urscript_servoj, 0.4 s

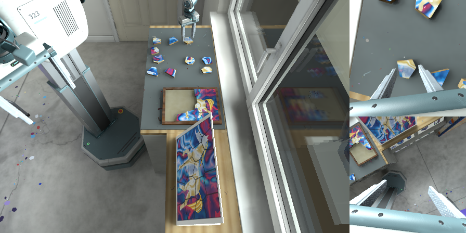R joints 130 50 -99 117 -57 98 -112, 458 -250 561, 0 0 -100, 0 -100 0, 128. L joints 63 94 -112 90 -87 41 -33, 286 724 45, 1 0 -100, -46 -89 0, 67. Torso joints 935. Base. Camera 905 -302 1004, -29 40 -87, 81 58 0
servoj([2.2713, 0.8743, -1.7311, 2.0494, -0.9997, 1.7051, -1.9634]) # right
rq_move(0) # right
servoj([1.1060, 1.6437, -1.9613, 1.5741, -1.5245, 0.7095, -0.5768]) # left
rq_move(122) # left
set_torso([0.935])
set_base([0.000, 0.000, 0.0000])

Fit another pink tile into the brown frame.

servoj([1.0904, 1.6177, -1.9766, 1.5472, -1.5074, 0.6791, -0.5845]) # left
set_base([0.000, 0.000, 0.0001])
